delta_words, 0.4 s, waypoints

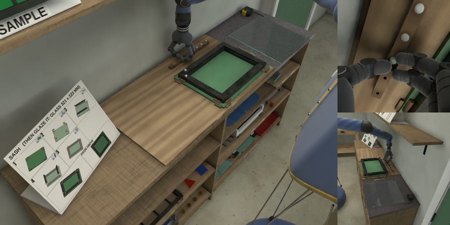R 68 1088 1432, 0 100 0, 92 0 -38, 2, tips 0 -15 158, 15 12 160, -15 8 159. Base. Camera 1124, 0 73 69, 100 0 0

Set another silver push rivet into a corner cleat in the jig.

R right 1 up 3 near 1 tipaway 0 close 1t500500500i500499500m500500500 B500500500
